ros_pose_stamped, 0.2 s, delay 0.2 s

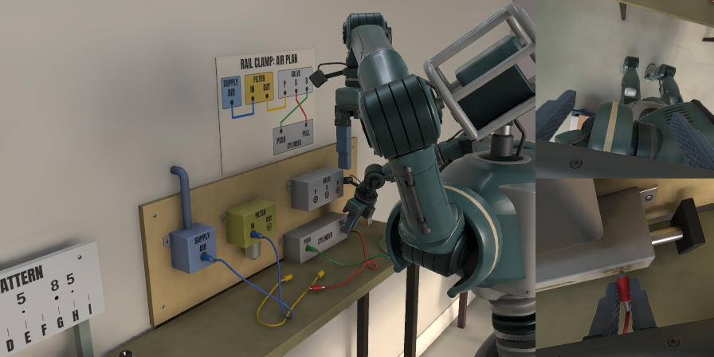R 595 -386 48, 44 0 -90, -1 -100 0, 14. L 199 208 456, 0 0 -100, 0 -100 0, 110. Base. Camera -281 1034 677, 62 -73 -27, -77 -64 -3
right_pose: {position: {x: 0.5948, y: -0.3859, z: 0.0482}, orientation: {x: 0.974, y: -0.005, z: 0.226, w: 0.001}}
right_gripper: {position: 0.0135}
left_pose: {position: {x: 0.1994, y: 0.2084, z: 0.4555}, orientation: {x: 1.000, y: 0.000, z: 0.000, w: 0.000}}
left_gripper: {position: 0.1100}
base: {forward: 0.0000, left: 0.0000, turn_left: 0.000}

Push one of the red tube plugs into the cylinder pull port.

right_pose: {position: {x: 0.6047, y: -0.3864, z: 0.0491}, orientation: {x: 0.971, y: -0.004, z: 0.237, w: 0.002}}
right_gripper: {position: 0.0000}
left_pose: {position: {x: 0.1995, y: 0.2084, z: 0.4555}, orientation: {x: 1.000, y: 0.000, z: 0.000, w: 0.000}}
base: {forward: 0.0001, left: 0.0000, turn_left: 0.000}
